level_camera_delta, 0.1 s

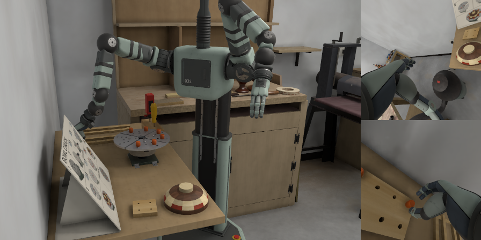R -466 592 1399, 0 100 0, -100 0 1, 33, tips 13 17 104, 20 62 106, 5 62 106, -8 34 55. L 258 335 1089, 1 100 0, 28 0 96, 81, tips 13 31 88, 18 -110 90, 4 -111 90, -11 -111 88. Base. Camera 654, 0 32 95, 100 -1 0

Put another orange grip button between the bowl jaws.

R501512500500500500501t500500500i500500500m500500500r500500500 L500500500t500500500i500500500m500501500r500500500 B500500500
